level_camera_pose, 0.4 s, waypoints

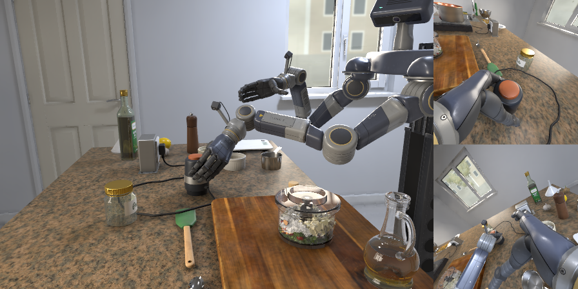R 164 128 1224, -22 34 -91, -97 0 24, 96, tips 15 -36 106, 21 130 107, 4 130 108, -12 131 105, -30 124 85. L -71 323 976, -71 70 4, 7 0 100, 91, tips 15 7 124, 21 -97 127, 4 -101 125, -12 -101 122, -28 -101 104. Camera 403, -1 25 97, 100 2 0
R541532556478534409403500524096t500500500i500500500m500500500r500500500l500500500 L482581494429570504507500600091t500500500i500500500m500500500r500500500l500500500

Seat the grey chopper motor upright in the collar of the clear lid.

Ri500499500l500501500 L482581494429570504507500600088t500495500i501493498m500506500r500504500
